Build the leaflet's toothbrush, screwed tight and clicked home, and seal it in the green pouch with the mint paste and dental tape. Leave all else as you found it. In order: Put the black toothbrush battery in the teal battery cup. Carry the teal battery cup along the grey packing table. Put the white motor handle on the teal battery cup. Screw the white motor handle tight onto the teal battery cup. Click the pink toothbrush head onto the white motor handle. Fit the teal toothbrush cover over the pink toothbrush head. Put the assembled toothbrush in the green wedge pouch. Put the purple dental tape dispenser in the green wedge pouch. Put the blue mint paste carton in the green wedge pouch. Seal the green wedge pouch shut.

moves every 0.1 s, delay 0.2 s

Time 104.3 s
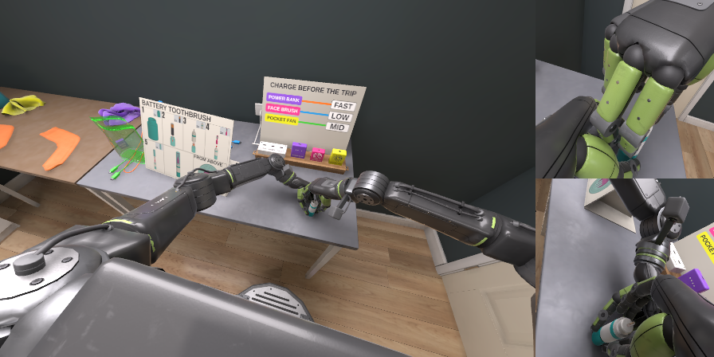C552 R542636328500600500429500570036t515521625i524572625m506572626r490541566l478539559e617574264 L543649328519564425403500475017t515472624i524441625m506439624r490457556l478458550e453597314

R499499499500464500500
R498499499501462501500
R499499499501462501500
R499498499500467500500
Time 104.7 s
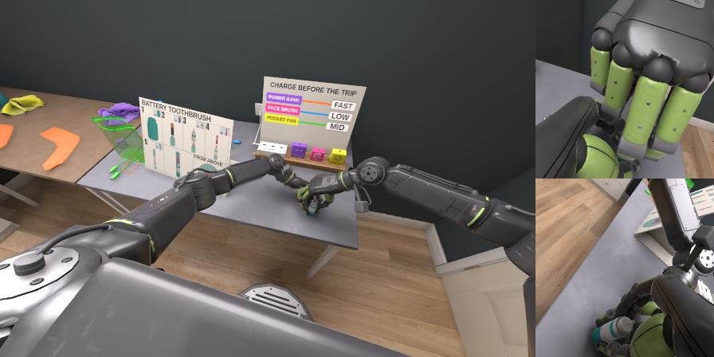C552 R543636328500600499403500524036t515521625i524572625m507572626r490540566l478539559e614571269 L543649327519564425403500475017t515472624i524441625m506439624r490457556l478458550e453597314

R499499499500476500500
R499499499500488500500
hold
hold
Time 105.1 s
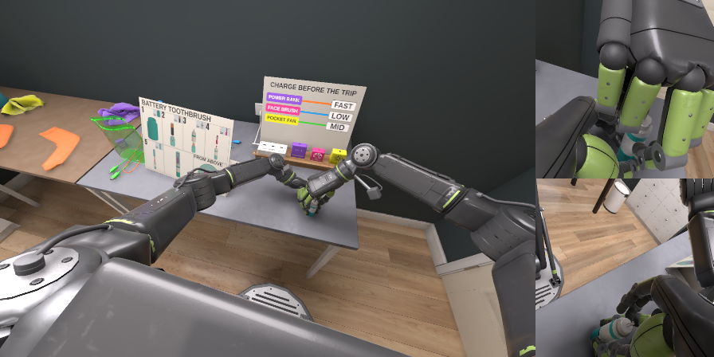C552 R542636328499600499402498483036t515521625i524572625m507572626r490540566l478539559e607574275 L543649327519564425403500475017t515472624i524441625m506439624r490457556l478458550e453597314

hold
Rt500510500i500493501m500491500 Lt500482495m501509497
Rt500512500i500489501m500488500
Rt500507499m500494499
Rt500503499i500496499m500498499
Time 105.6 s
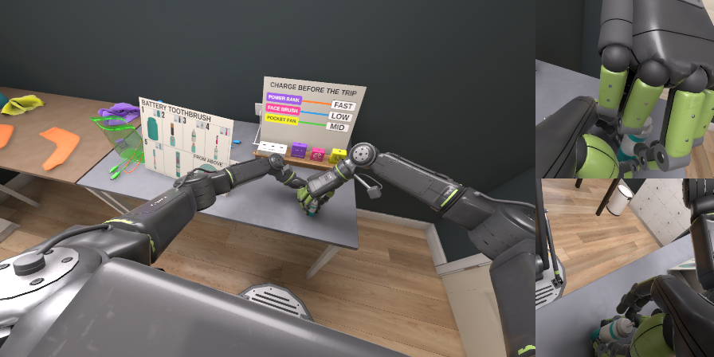C552 R542636328499600499402498480033t515523625i524571625m507571626r490540566l478539559e606574276 L543649327519564425403500475017t515472624i524441625m506439624r490457556l478458550e453597314

Rt501509497i499497498m499495498r500500499
Rt502516495i499495497m499492497r500500497l501500497
R500499499t502520493i499492497m499490496
R500499499500501499500t502520493i499491497m500489495r500500497
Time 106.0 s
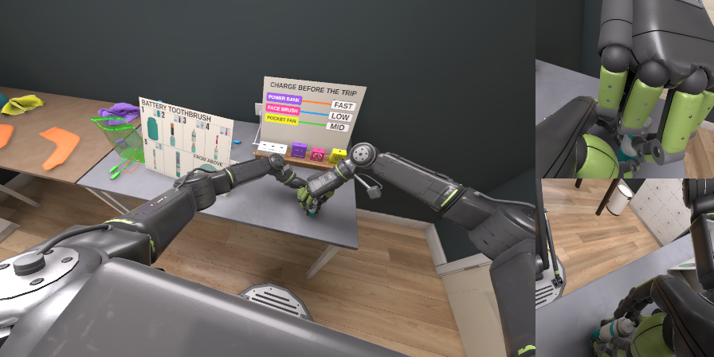C552 R542636328499600499402499480020t515529624i524563625m506565625r490540566l478539559e606574276 L543649327519564425403500475017t515472624i524441625m507439625r490457556l478458550e453597314

R499498499500508500500t502520493r500500497l501501498e505496497
R499498499500517500500i498491497l501501498
R500498499500525500500r500500497l500501498 Lt502481494m499508496
R500499499500531500500r500500497l500500498
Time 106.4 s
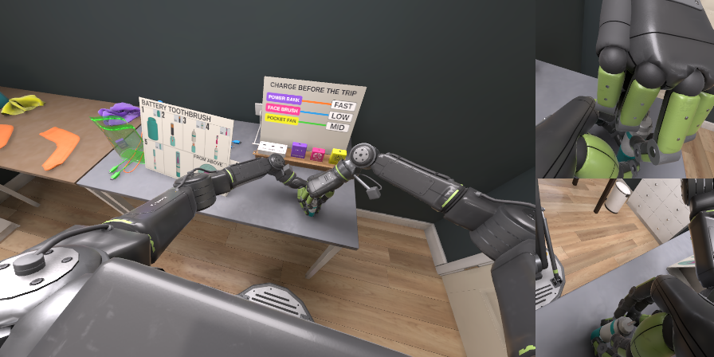C552 R542636328499600499401499485017t515531624i524563625m506564625r490540562l479540556e607574275 L543648327519564425403500475017t514472624i524441625m507438625r490457556l478458550e453597314

R499499499500533500500t502522492i498490497m499488495l500500498
R499499499500533500500t502520493r500501497l500501498
R499499499500533500500t502519494i499491498m500489496l500501498
R499499499500533500500
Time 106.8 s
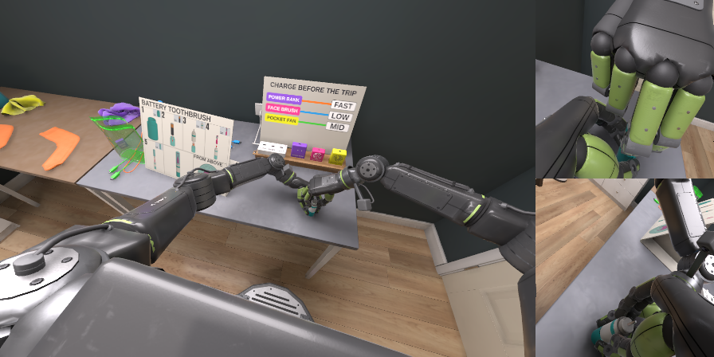C552 R542636328499600499404500528017t515532624i524563625m506564625r490540559l479540553e614572269 L542648327519564425403500475017t515472624i524441625m507438625r490457556l478458550e453597314

R499499498500533500500r500501499l500501499
R499499498500533500500t501518494i498492497
R499499499500533501500
R499499500500534501500t502519493i498491497r499502499
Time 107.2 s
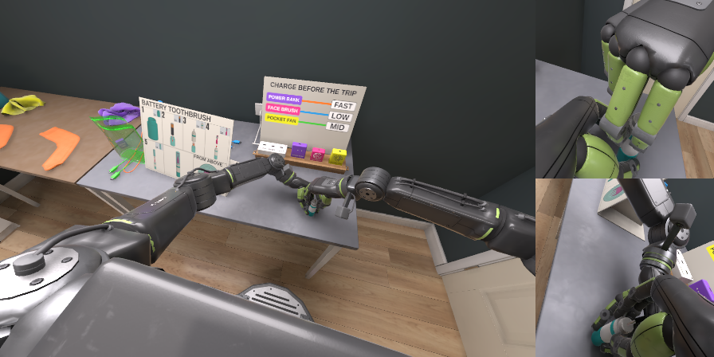C552 R542636328500600500429500571017t515531624i524563625m507564625r490541557l478541551e617571265 L543648327519564425403500475017t515472624i524441625m507438625r490457556l478458550e453597314

R499499501500534500500t503521493m499488495e488518505
R499499501500534499500t503522492i498490497m499487495
R499499500500533500500t502519493i498492497m499489495
R499499500500533500500t503521493i498491497m499488495 Lt503482495m499510496
